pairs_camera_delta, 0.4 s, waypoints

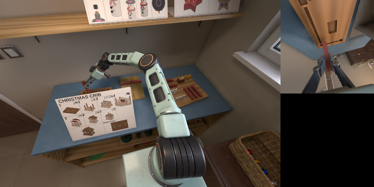R -405 -70 857, -71 55 43, 20 75 -63, 17. Base. Head -14 51. Camera 769, 0 -63 -78

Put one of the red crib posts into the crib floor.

position x=-50 y=+3 z=+16 rotation rx=+0.0 ry=-1.3 rz=+3.3 grip=-17 | base forward=+0 left=+0 turn_left=+0.0 | head pan=+0.1 tilt=-0.2
